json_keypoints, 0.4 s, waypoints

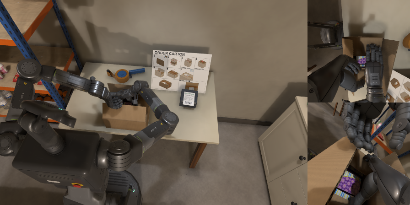R 485 -115 919, 0 8 -100, 2 100 8, 96, tips 15 -36 107, 21 130 107, 4 131 108, -12 131 105, -30 124 85. L 440 -113 1047, 56 -68 -48, 31 -37 87, 28, tips 15 -24 124, 21 -69 125, 5 -64 124, -12 -70 121, -28 -72 109. Base. Camera -267 -393 2047, 57 6 -82, 11 -99 0
{"right": {"points": [484.4, -124.4, 1038.9, 484.0, -173.1, 914.8, 485.8, -57.4, 923.6], "thumb": [15.3, -36.4, 106.9], "index": [21.1, 130.2, 106.7], "middle": [4.2, 131.0, 107.9], "ring": [-12.4, 130.7, 104.7], "little": [-30.3, 124.1, 84.6]}, "left": {"points": [373.5, -32.3, 1104.8, 447.5, -122.2, 1067.4, 432.8, -104.5, 1025.8], "thumb": [15.0, -24.2, 124.3], "index": [20.9, -69.3, 125.5], "middle": [4.6, -64.2, 123.9], "ring": [-12.4, -69.9, 121.4], "little": [-27.7, -71.9, 109.3]}, "base": [0.0, 0.0, 0.000]}

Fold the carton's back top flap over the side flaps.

{"right": {"points": [484.2, -122.7, 1035.0, 483.5, -173.9, 912.0, 484.8, -58.1, 918.4], "thumb": [14.2, -34.3, 108.0], "index": [21.1, 130.7, 106.6], "middle": [4.9, 125.8, 111.7], "little": [-30.2, 125.5, 83.7]}, "left": {"points": [382.5, -36.9, 1072.2, 455.7, -125.7, 1028.3, 436.1, -101.9, 982.4], "thumb": [15.4, -25.1, 124.0], "index": [20.9, -69.7, 125.3], "middle": [3.9, -80.3, 126.7], "ring": [-12.4, -69.4, 121.4], "little": [-27.7, -71.8, 109.3]}, "base": [0.0, -0.2, 0.000]}
